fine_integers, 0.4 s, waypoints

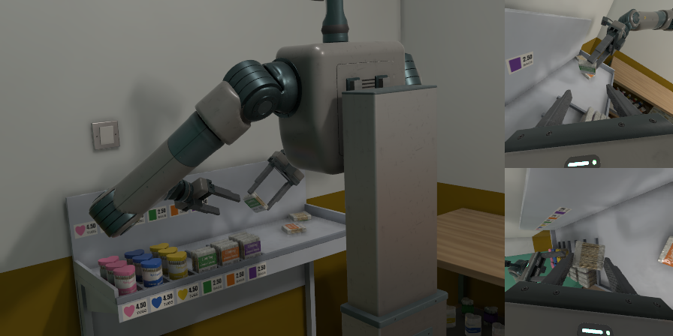R 596 -141 150, 14 74 -66, -23 -62 -75, 74. L 563 18 166, 12 -90 -42, -78 -35 53, 86. Base. Camera -991 999 630, 80 -56 -19, -58 -81 -5
59605,-14088,14981,-22641,3358,-436,7439,56299,1798,16576,19002,-8296,6830,8566,0,0,0

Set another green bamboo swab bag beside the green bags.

57903,-9709,16073,-21165,3650,916,7164,57327,976,17356,16866,-8743,8512,8566,-2,-8,0
